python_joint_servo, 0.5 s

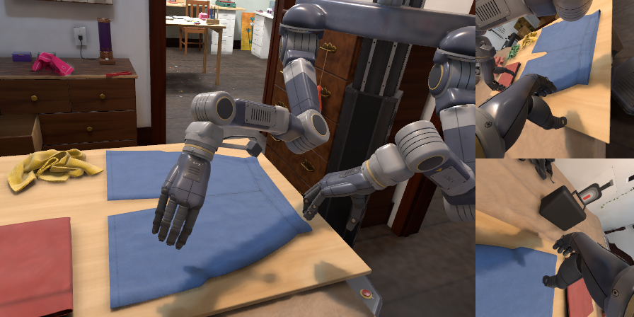R joints -29 60 52 66 -25 -71 -56, 681 -155 130, 15 -23 -96, 86 51 1, 65, tips 15 8 124, 21 89 125, 4 86 125, -12 87 122, -28 88 109. L joints 27 46 -45 90 68 -99 -49, 463 75 133, 0 0 -100, -2 100 0, 65, tips 15 -8 125, 21 -88 126, 4 -89 125, -12 -88 121, -28 -91 109. Torso joints 535. Base. Camera 1112 190 568, -78 -43 -46, -52 85 9
right.servo_j([-0.511, 1.053, 0.905, 1.152, -0.440, -1.247, -0.971])
right.gripper.move(0.065)
right.move_thumb(0.015, 0.008, 0.124)
right.move_index(0.021, 0.089, 0.125)
right.move_middle(0.004, 0.086, 0.125)
right.move_ring(-0.012, 0.087, 0.122)
right.move_little(-0.028, 0.088, 0.109)
left.servo_j([0.470, 0.809, -0.783, 1.569, 1.191, -1.725, -0.859])
left.gripper.move(0.065)
left.move_thumb(0.015, -0.008, 0.125)
left.move_index(0.021, -0.088, 0.126)
left.move_middle(0.004, -0.089, 0.125)
left.move_ring(-0.012, -0.088, 0.121)
left.move_little(-0.028, -0.091, 0.109)
torso.move(0.535)
base.move(0.000, 0.000, 0.000)

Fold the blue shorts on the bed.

right.servo_j([-0.388, 1.094, 0.895, 0.948, -0.389, -1.143, -1.128])
right.gripper.move(0.048)
right.move_thumb(0.015, 0.021, 0.124)
right.move_index(0.021, 0.079, 0.125)
right.move_middle(0.004, 0.081, 0.125)
right.move_ring(-0.012, 0.082, 0.122)
right.move_little(-0.028, 0.085, 0.109)
left.servo_j([0.329, 0.849, -0.827, 1.471, 1.275, -1.749, -1.041])
left.gripper.move(0.056)
left.move_thumb(0.015, -0.010, 0.124)
left.move_index(0.022, -0.084, 0.126)
left.move_middle(0.004, -0.083, 0.125)
left.move_ring(-0.012, -0.084, 0.121)
left.move_little(-0.027, -0.086, 0.110)
